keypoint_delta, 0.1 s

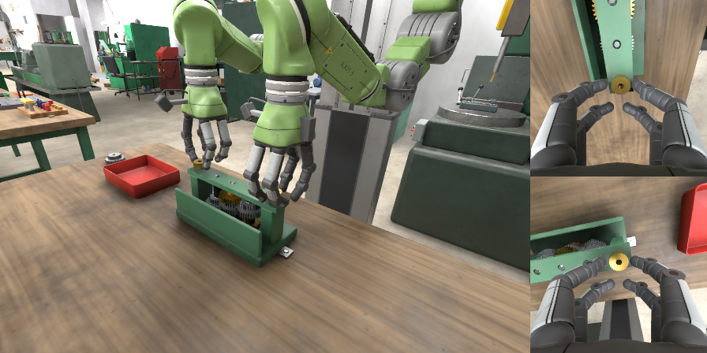R -118 212 523, 0 100 0, -68 0 74, 33, tips 18 -25 146, 18 24 147, -18 14 143, -18 -14 143. L 33 212 376, 0 100 0, 71 0 70, 34, tips 19 26 147, 18 -24 147, -18 -14 144, -18 14 144. Base. Camera 1176, 1 44 90, 100 -3 0

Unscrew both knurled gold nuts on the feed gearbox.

R503501492479499483522499516t500500500i500501500m500510503r500491503 L493500496515500478480499522t500500499i500498500m500491502r500510502
